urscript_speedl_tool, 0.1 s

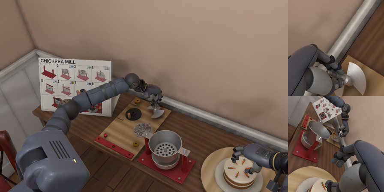R 266 868 573, -22 94 26, -62 -34 71, 36, tips 15 21 124, 24 73 126, 6 72 125, -10 40 66, -21 39 60. L -31 1008 1052, 0 100 0, -86 0 -51, 5, tips 15 -35 124, 24 -53 126, 7 -57 125, -10 -40 60, -21 -40 55. Camera 1096, -6 67 74, 100 9 0

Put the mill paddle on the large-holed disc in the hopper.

speedl(in_tool([0.000, 0.000, 0.000, 0.00, 0.00, 0.00]), a=5) # right
rq_move(159) # right
set_thumb([0.000, 0.000, 0.000]) # right
set_index([0.000, 0.000, 0.000]) # right
set_middle([0.000, 0.000, 0.000]) # right
set_ring([0.000, 0.000, 0.000]) # right
set_little([0.000, 0.000, 0.000]) # right
speedl(in_tool([0.065, 0.023, -0.185, 0.02, 0.01, 0.44]), a=5) # left
rq_move(255) # left
set_thumb([0.009, -0.010, 0.000]) # left
set_index([0.000, 0.000, 0.000]) # left
set_middle([-0.006, 0.011, -0.002]) # left
set_ring([0.000, 0.000, 0.000]) # left
set_little([0.000, 0.000, 0.000]) # left
